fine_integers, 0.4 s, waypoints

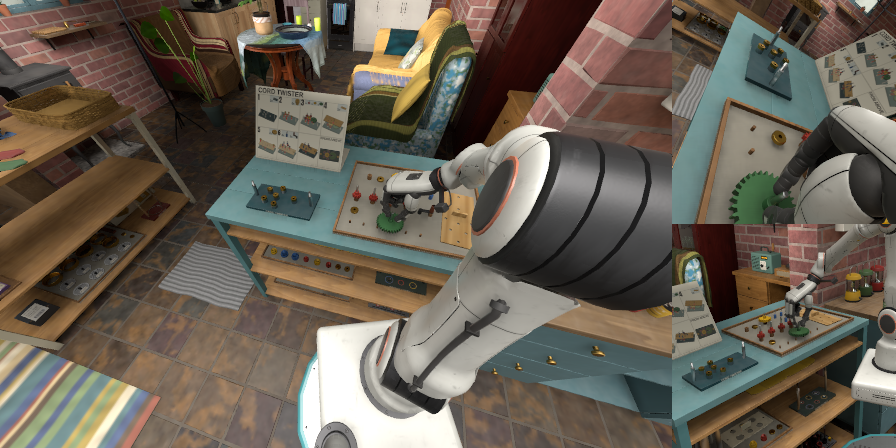R 492 -92 73, 4 4 -100, 67 74 5, 4, tips 21 47 177, 22 82 178, 9 62 105, -14 57 93, -30 56 84. Base. Head -6 51. Camera 16 148 645, 62 -6 -78, -10 -100 0
49218,-9222,7311,11226,29097,728,414,2138,4659,17653,2245,8231,17801,892,6174,10509,-1384,5690,9339,-3018,5563,8406,0,0,0,-998,8957

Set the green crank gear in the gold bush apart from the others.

49219,-9227,7315,11221,29096,724,0,2151,5353,17645,2374,7462,17831,879,6128,10515,-1422,5693,9355,-3003,5569,8508,1,-2,0,-1011,8954
